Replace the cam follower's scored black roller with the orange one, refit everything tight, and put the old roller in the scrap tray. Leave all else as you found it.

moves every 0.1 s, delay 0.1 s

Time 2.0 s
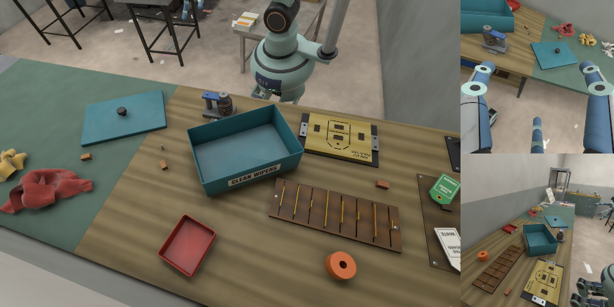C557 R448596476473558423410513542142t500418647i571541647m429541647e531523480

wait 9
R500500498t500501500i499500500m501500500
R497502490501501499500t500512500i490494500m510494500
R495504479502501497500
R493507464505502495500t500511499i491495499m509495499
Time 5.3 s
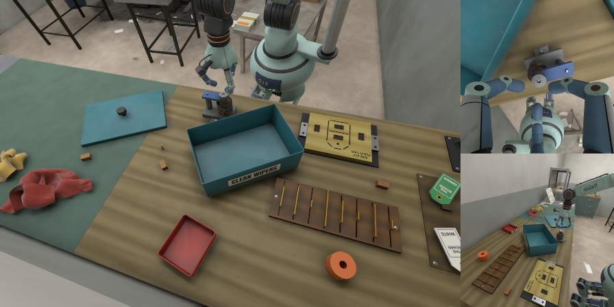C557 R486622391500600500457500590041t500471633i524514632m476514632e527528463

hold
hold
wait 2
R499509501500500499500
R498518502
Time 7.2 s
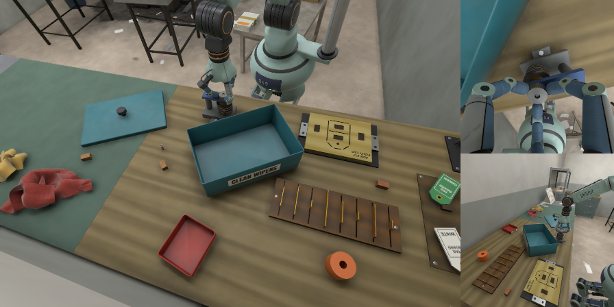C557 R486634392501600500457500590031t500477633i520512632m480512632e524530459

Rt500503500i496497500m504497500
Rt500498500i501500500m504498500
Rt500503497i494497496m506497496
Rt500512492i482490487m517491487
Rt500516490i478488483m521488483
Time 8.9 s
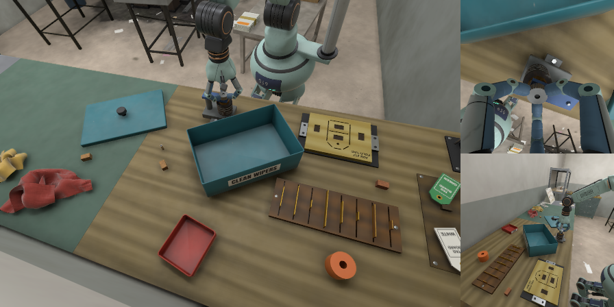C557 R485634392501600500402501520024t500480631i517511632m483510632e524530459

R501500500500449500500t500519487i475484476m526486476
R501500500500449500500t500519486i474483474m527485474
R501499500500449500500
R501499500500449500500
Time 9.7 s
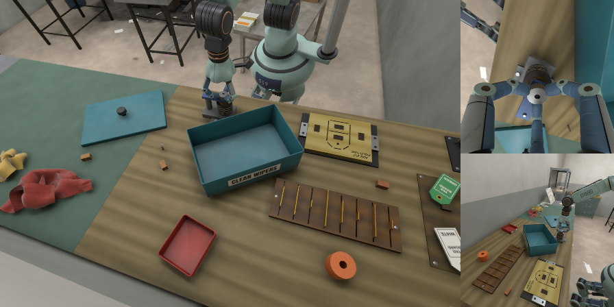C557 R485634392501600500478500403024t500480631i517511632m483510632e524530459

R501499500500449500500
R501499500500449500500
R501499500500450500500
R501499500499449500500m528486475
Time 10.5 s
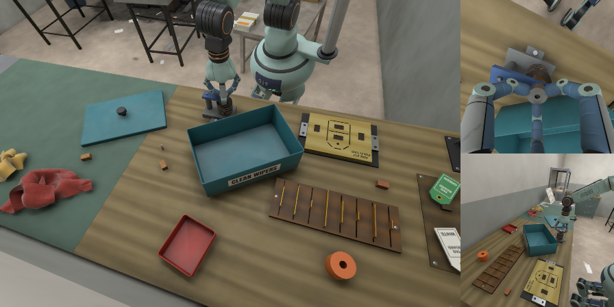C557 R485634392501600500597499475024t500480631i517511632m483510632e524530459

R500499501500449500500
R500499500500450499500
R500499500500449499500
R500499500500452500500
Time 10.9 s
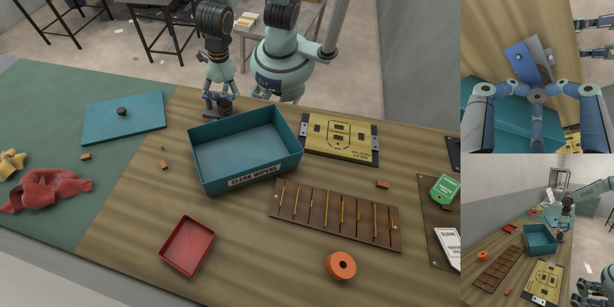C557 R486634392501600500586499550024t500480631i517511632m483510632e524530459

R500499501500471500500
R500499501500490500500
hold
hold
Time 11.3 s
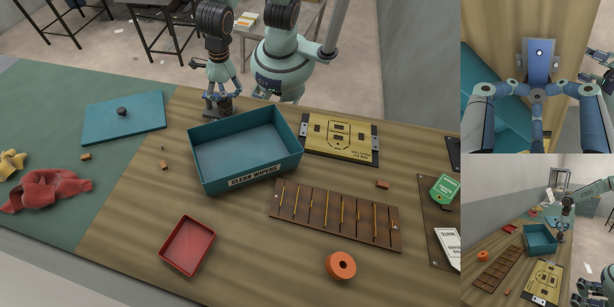C557 R486634392501600500570499571024t500480631i517511632m483510632e524530459

Rt500514491i480487483m521490484
Rt500505497i492495495m508496495
Rt500499500i501500500m499500500
Rt500497500i503502500m497502500
R500500500t500495500i504503500m496503500
Rt500493501i506503500m494504500
hold
Rt500498500m497502500
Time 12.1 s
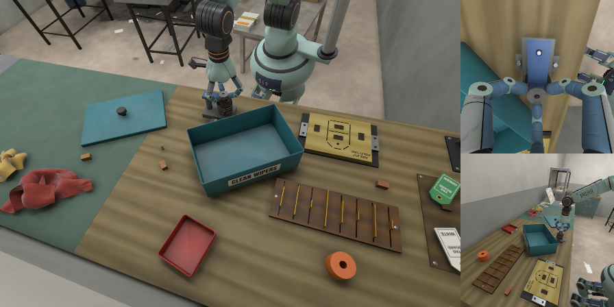C557 R486634392501600501570499571037t500473632i522514632m477513632e524530459

Ri501500500
Rt500501500
R500500500500504500500
R500500500500523500500
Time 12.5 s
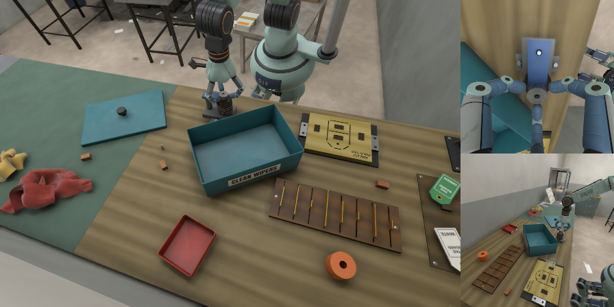C557 R486634392501600501572499569040t500472632i524514632m475514632e524530459

R500500500500543500500
R500500500500552500500
R500500500500554500500
R500500500500555500500
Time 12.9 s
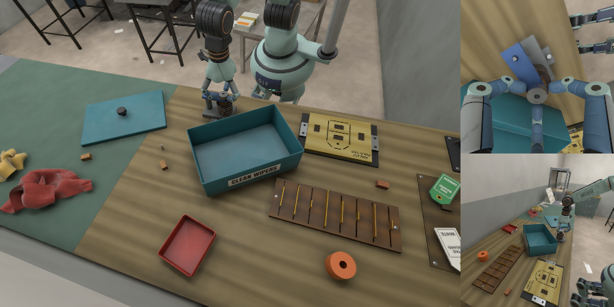C557 R486634392501600500599499514040t500472633i524514632m475514632e524530459

R500500500500555500500
R500500500500554500500
R500500500500555500500
R500500500501554500500
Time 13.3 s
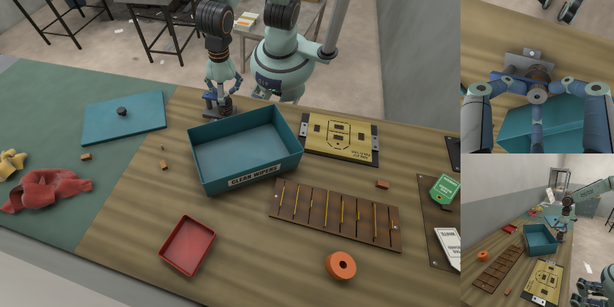C557 R486634392501600500577499436040t500472633i524514632m475514632e524530459

R500500500501554499500
R500501500500554500500
R500500500500554500500
R500500500500554500500
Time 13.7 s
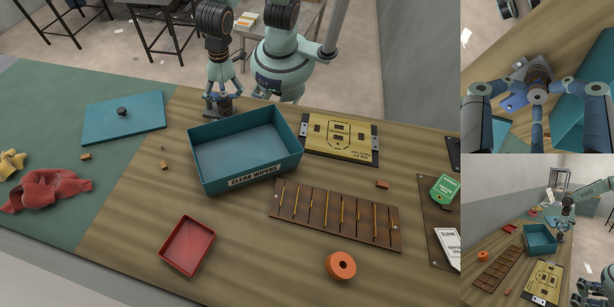C557 R486634392501600500496500400040t500472633i524514632m475514632e524530459

R500500500500555500500
R500500500500554500500
R500500500500554500500
R500500500500555500500
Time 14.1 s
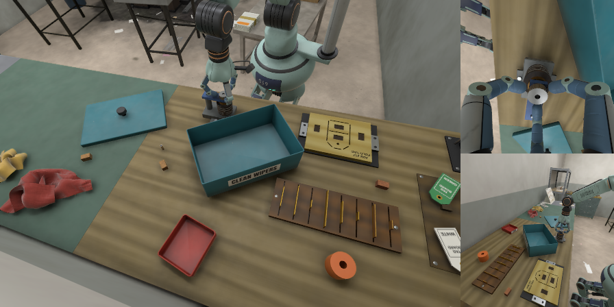C557 R486634392501600500430501428040t500472633i524514632m475514632e524530459

R500500500500554500500
R500500500500554500500
R500500500500555500500
R500500500500555500500
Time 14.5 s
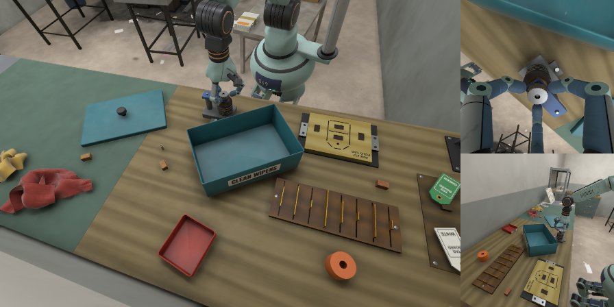C557 R486634392501600500400501503040t500472633i524514632m475514632e524530459

R500500500500554500500
R500501500500554500500
R500501500500554500500
R500500500501554500500
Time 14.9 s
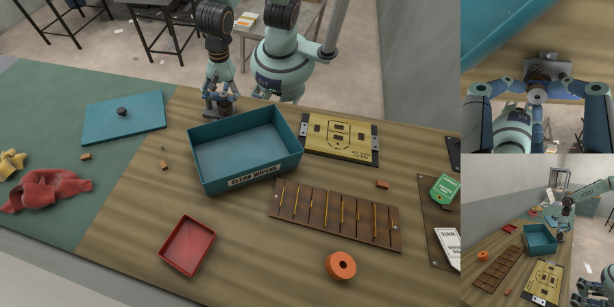C557 R485634392501600500443501582040t500472633i524514632m475514632e524530459

R500500500501554500500
R500500500500555500500
R500500500500551500500
R500500500500531500500
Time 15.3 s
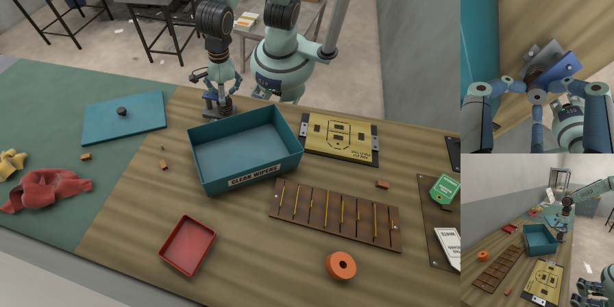C557 R485634392501600500511500599040t500472633i524514632m475514632e524530459

R500500500500511500500
hold
hold
Rt500505500i496498500m504498500
hold
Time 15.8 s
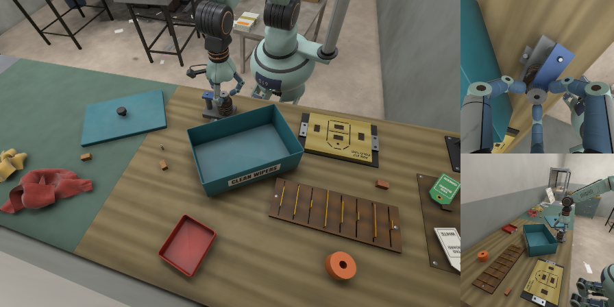C557 R485634392501600500529499596040t500472633i524514632m476514632e524530459

Ri496498500m504498500
Rt500503500i496497500m504498500
Ri496497500m504498500
Rt500499500i496497500m504498500
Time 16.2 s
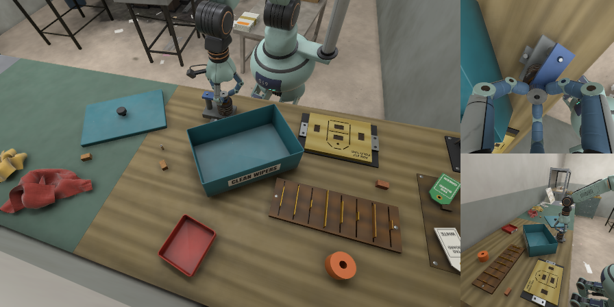C557 R485634392501600500528499596028t500478633i519511633m481511632e524530459

Rt500498500i500501500m502499500
Rt500502498i496498497m503498497
Rt500506497i492496495m507496495
Rt500507496i490495494m509495494
R500500500500497500500t500504498i493496496m507496496
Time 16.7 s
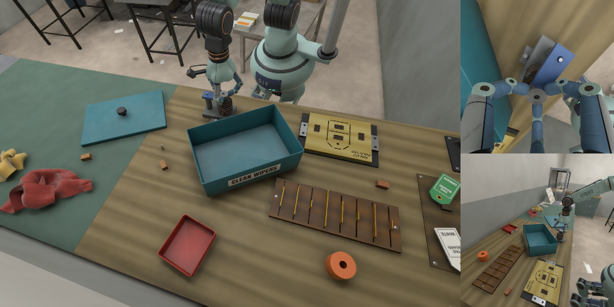C557 R485634392501600500528499596025t500479632i517510632m482510632e524530459

R501500500500477500500
R501499499500456500500
R500499499500448500500t500504498i493496496
R500500500499445500500t500505498i491495495m508496496
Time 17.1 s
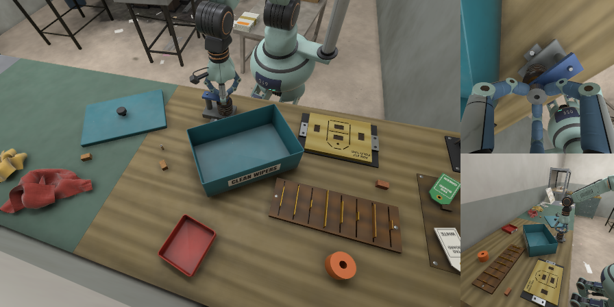C557 R485634392501600501475500597025t500479632i517510632m482510632e524530459

R501500500499445500500t500506497i490494494m509495495
R501499500500446500500
R501499500500446500500
R501500500500445500500
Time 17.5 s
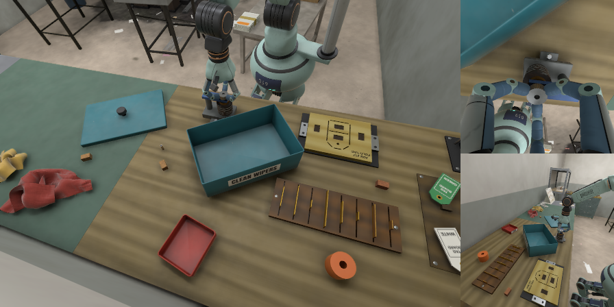C557 R485634392501600500411501547025t500479632i517510632m482510632e524530459

R501499500500446500500m510495494
R501499500500445500500
R501500500500445500500
R501499500500446500500
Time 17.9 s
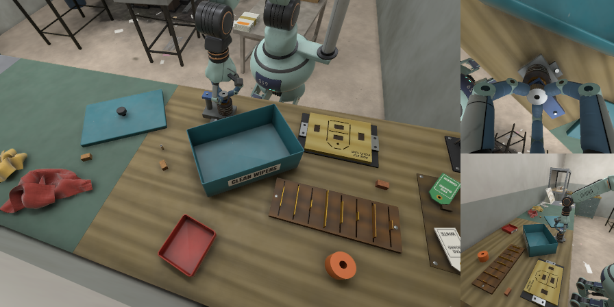C557 R485634392501600500403501476025t500479632i517510632m482510632e524530459

R501499500500446500500
R501499501500446500500
R501499501500446500500
R501500501500445500500
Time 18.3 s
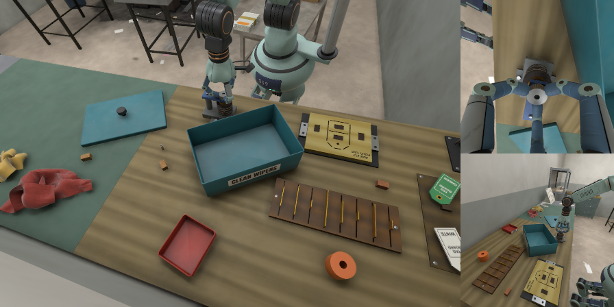C557 R485634392501600500460500408025t500479632i517510632m482510632e524530459

R500499501500445500500
R500499501500445500500
R500500501500446500500
R500499501500446500500
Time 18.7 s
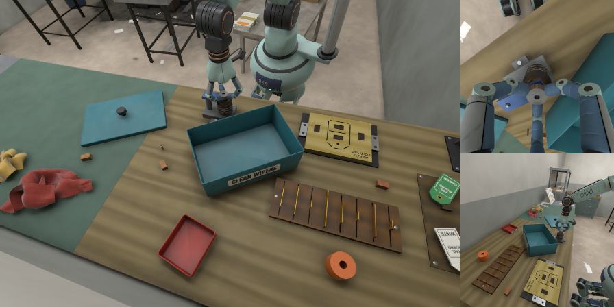C557 R486634392501600500541500409025t500479632i517510632m482510632e524530459

R500499500500446500500
R500499500500446500500
R500499500500445500500
R500499500500446500500
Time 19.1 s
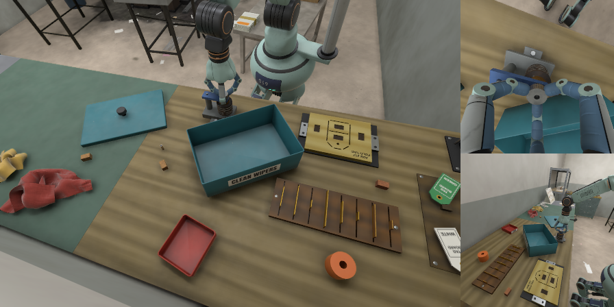C557 R486634392501600500591499459025t500479632i517510632m482510632e524530459

R500499500499446500500
R500499500499446500500
R500499500500445500500
R500499500500449500500m510496495
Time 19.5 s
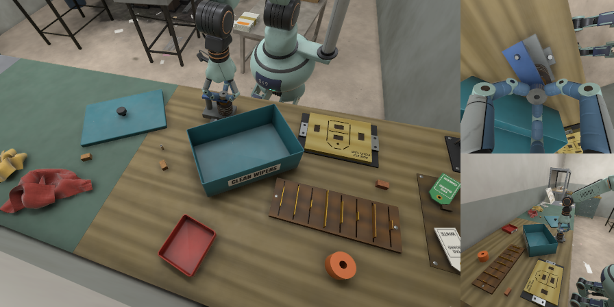C557 R486634392501600500592499540025t500479632i517510632m483510632e524530459

R500500500500469500500
R500500500500490500500
hold
hold
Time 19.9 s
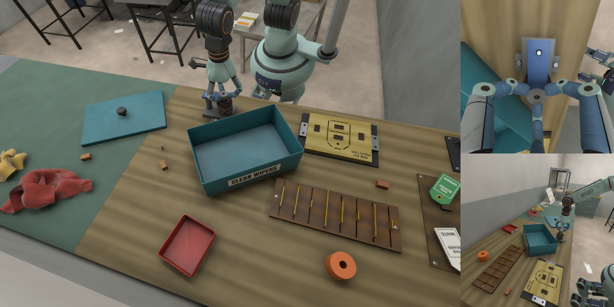C557 R486634392501600500570499571026t500478632i518510633m482511632e524530459

R500499500500500500500t500504498i492495496m508497496
Rt500502500i497498499m503499499
Rt500499500i501500500m499500500
Rt500497500i503502500m497501500
Rt500495499i504502499m496502499
Rt500493500i506503499m494504499
Rt500496500i504503500m496503500
Ri503502501
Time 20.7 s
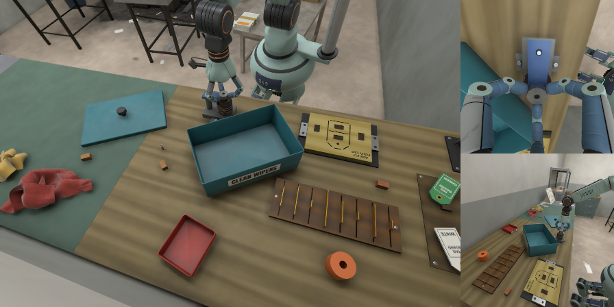C557 R486634392501600500570499571035t500474632i521512632m478512632e524530459

hold
hold
R500500500500504500500t500500501
R500500500500523500500
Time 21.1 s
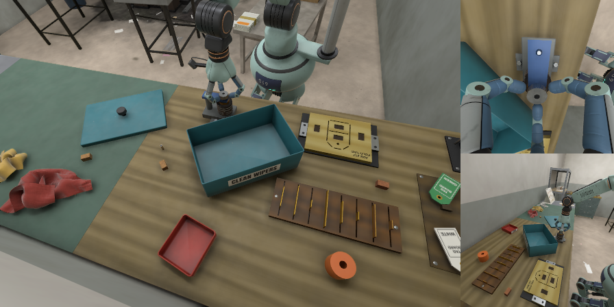C557 R486634392501600500571499571040t500472632i524514633m476514632e524530459

R500500500500543500500
R500500500500552500500
R500500500500555500500
R500500500501554500500
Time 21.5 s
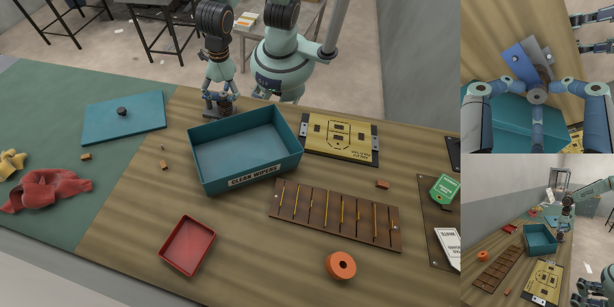C557 R486634392501600500600499504040t500472633i524514633m476514632e524530459

R500500500501555500500
R500501500500554500500
R500500500500554500500
R500500500500554500500
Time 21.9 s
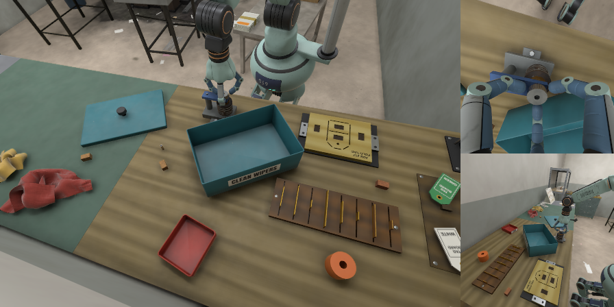C557 R486634392501600500578499437040t500472633i524514633m476514632e524530459

R500500500500555500500
R500500500500555500500
R500500500500554500500
R500500500500553500500
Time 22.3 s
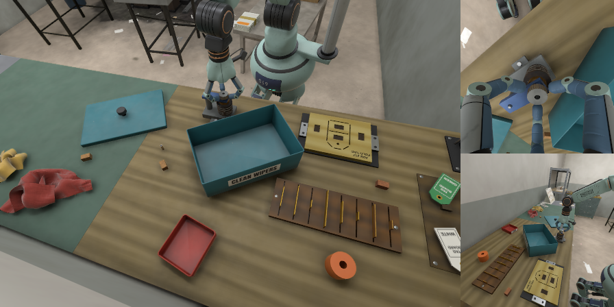C557 R486634392501600500496500400040t500472633i524514633m476514632e524530459

R500500500500555499500
R500500500500555499500
R500500500501554500500
R500500500501554500500
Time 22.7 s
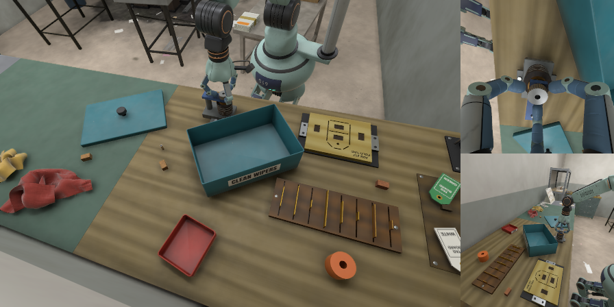C557 R486634392501600500431501428040t500472633i524514633m476514632e524530459

R500500500500555500500
R500500500500555500500
R500500500500554500500
R500500500500553500500
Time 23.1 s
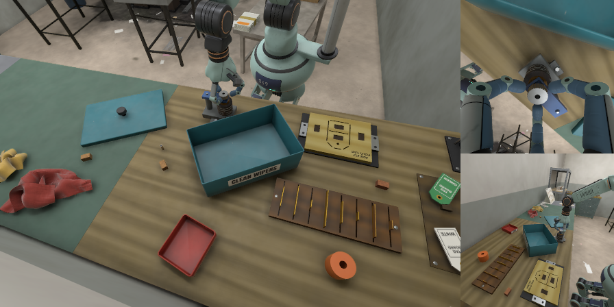C557 R486634392501600500401501513040t500472633i524514633m476514632e524530459

R500500500500554500500
R500500500501555500500
R500500500501555500500
R500500500500554500500
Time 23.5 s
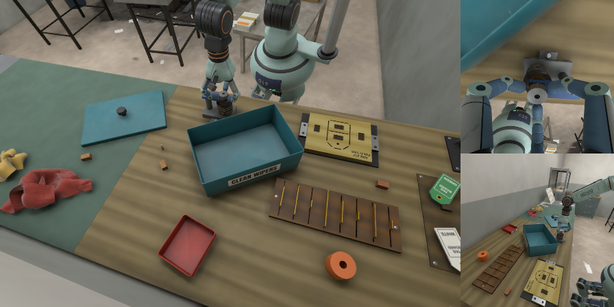C557 R485634392501600500434501575040t500472633i524514633m476514632e524530459

R500500500500554500500
R500500500501554500500
R500500500501550500500
R501500500500532501500
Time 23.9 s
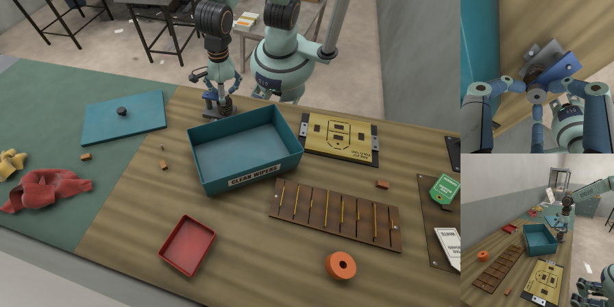C557 R485634392502600500510499599040t500472633i524514633m476514632e524530459

hold
R500500500500501500500
hold
Rt500506500i496497500m504498501
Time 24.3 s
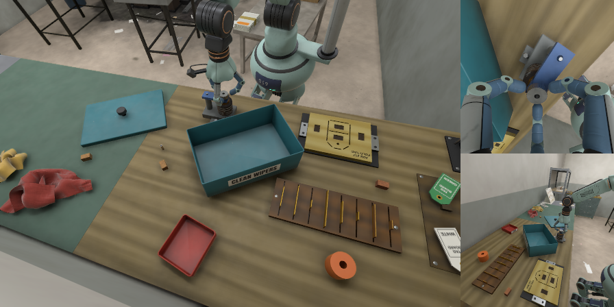C557 R486634392501600500528500596040t500472633i524514633m476514632e524530459

hold
Ri495497500m504497501
Rt500503500i495497500m504497500
Rt500503500i495497500m505497500
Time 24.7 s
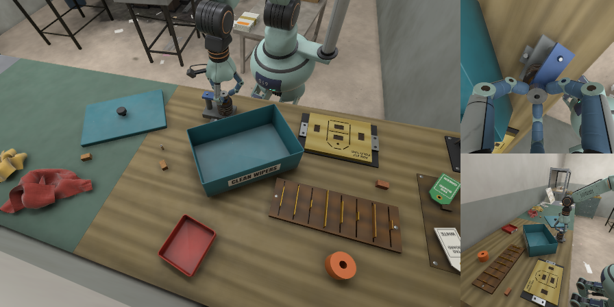C557 R486634392501600500528500596030t500477633i520511633m480512633e524530459

Rt500498500i498499500m505497500
Rt500500498i498499498m502499498
Rt500504497i493496496m506497496
Rt500506496i491495494m508495494
Rt500505498
R500500500500497500500
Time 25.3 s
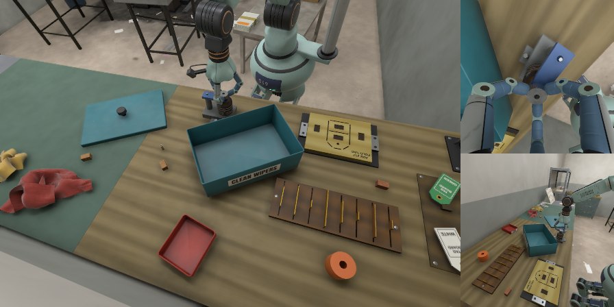C557 R486634392501600500528500596025t500478632i518510633m483510633e524530459

R500499499500477500500
R500499499500457500500m508496496
R500499499500448500500m508496495
R500499500499445500500t500505497i491494494m510496494
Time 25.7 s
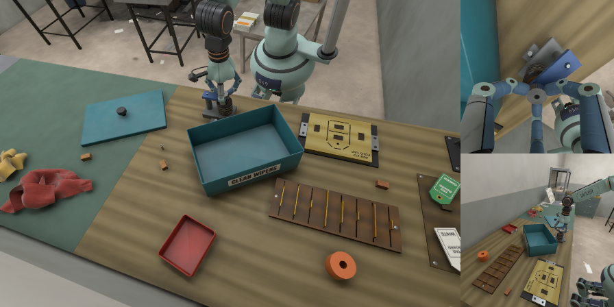C557 R485634392501600500495500600025t500478632i517510632m482510632e524530459

R500500500499446500500t500506497i490494494
R501499500500445500500i489493493m511495493
R501499499500445500500
R501499500500446500500
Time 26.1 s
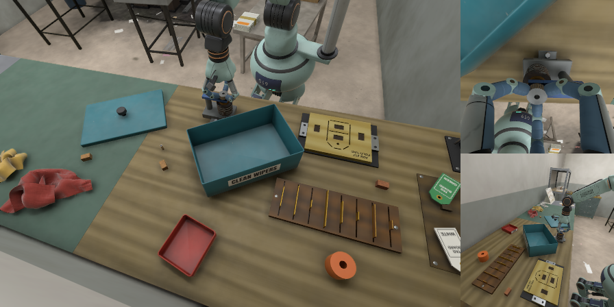C557 R485634392501600500417501555025t500479632i517510632m483510632e524530459

R501499500500446500500
R501499500500445500500
R501499500500445500500
R501499500500446500500
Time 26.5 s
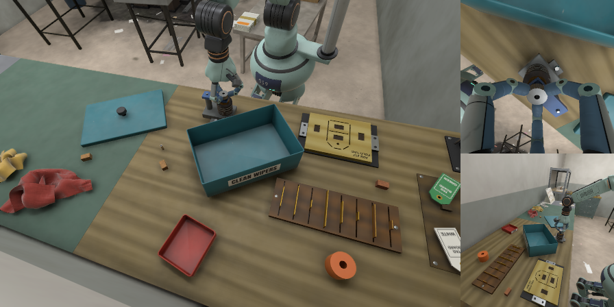C557 R485634392501600500403501476025t500479632i517510632m483510632e524530459

R501499500500446500500
R501499500500446500500
R501499501500446500500
R501499501500445500500
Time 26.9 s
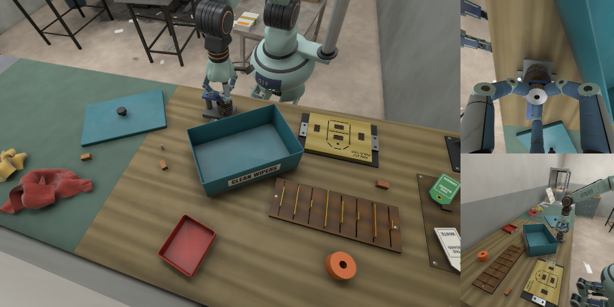C557 R485634392501600500452501412025t500479632i517510632m483510632e524530459

R501499501500446500500
R501499501500445500500
R500499501500446500500
R500499501500446500500
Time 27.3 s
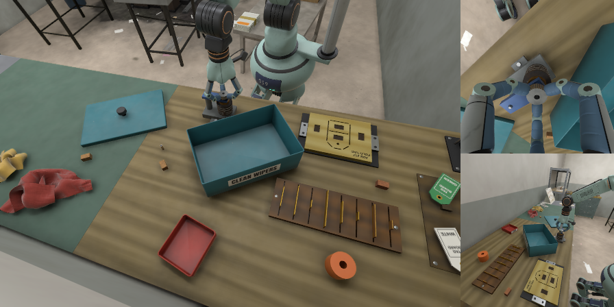C557 R486634392501600500522500402025t500479632i517510632m483510632e524530459

R500499501500446500500
R500499501500445500500
R500499501500445500500
R500499500499446500500
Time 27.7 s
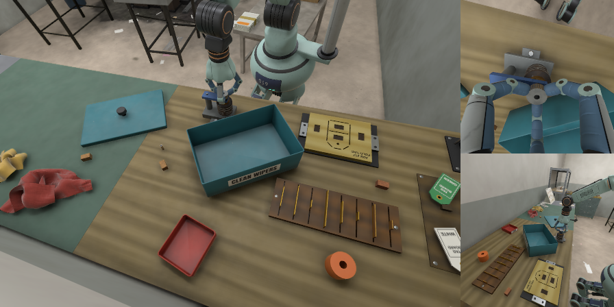C557 R486634392501600501592500460025t500479632i517510632m483510632e524530459

R500499500499446499500
R500499500500446500500
R500499500500446500500
R500499500500449500500t500506496m511496494
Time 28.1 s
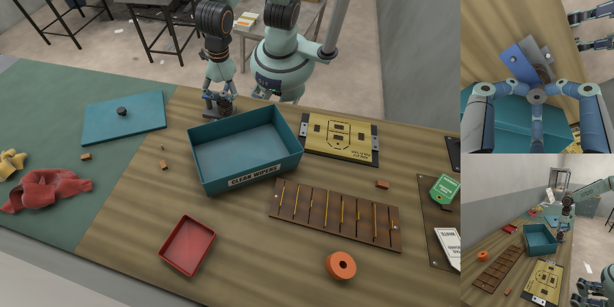C557 R486634392501600500592499539025t500479632i517510632m483510632e524530459

R500499500500468500500
R500499500500489500500
Rt500505497i491495494m509497495
Rt500504498i493496495m508498496
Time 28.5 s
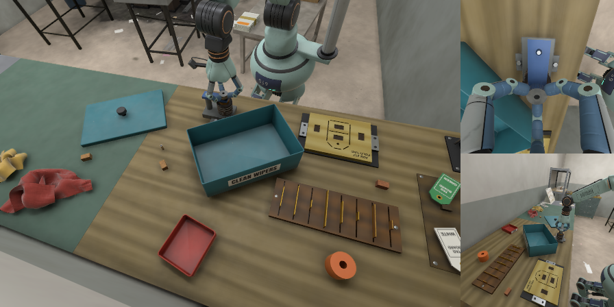C557 R486634392501600501570499571025t500479632i517510632m483510632e524530459

hold
Ri492496495
R500499500
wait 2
Rt500502499i496498498m504499498
Rt500499500i499500500m501500500
Rt500498500i502501500m498501500
R500499500t500496500i503502500m497502500
Rt500494500i506503499m494504499
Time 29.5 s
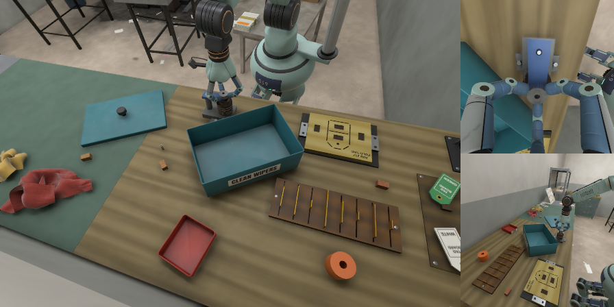C557 R486633392501600500570499571029t500477632i519511633m481511633e524530459

hold
Rm496502500
Rm498500500
hold
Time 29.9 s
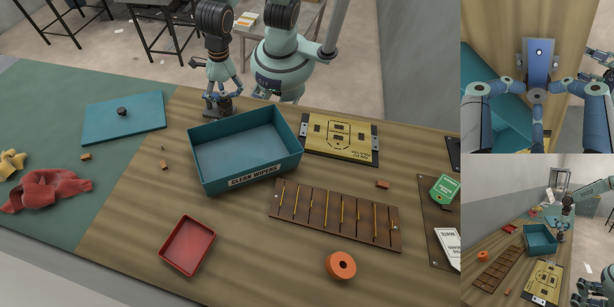C557 R486633392501600501570499571040t500472632i524514632m476515632e524530459

Rt500501500
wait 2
R500500500500512500500
R500500500500534500500
R500500500500549500500
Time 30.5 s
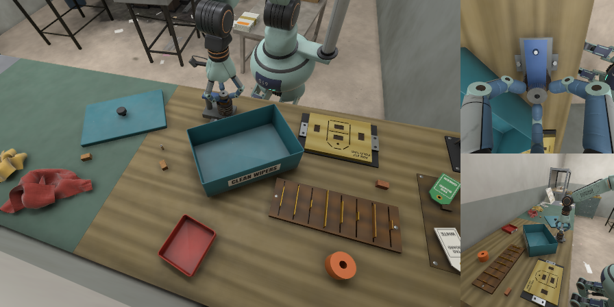C557 R486633392501600500585499552040t500472632i525514632m476514632e524530459

R500500500500553500500
R500500500500554500500
R500500500500554500500
R500500500500555500500
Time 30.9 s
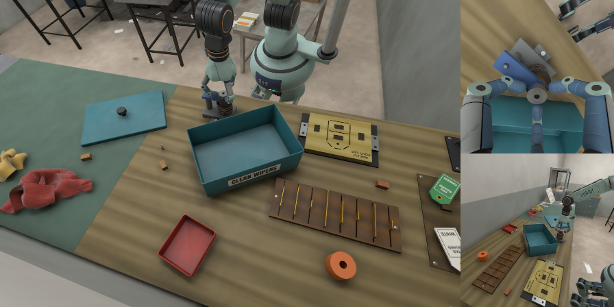C557 R486633392501600500596499473040t500472632i525514632m476514632e524530459

R500500500501554500500
R500500500501554500500
R500500500500554500500
R500500500500554500500
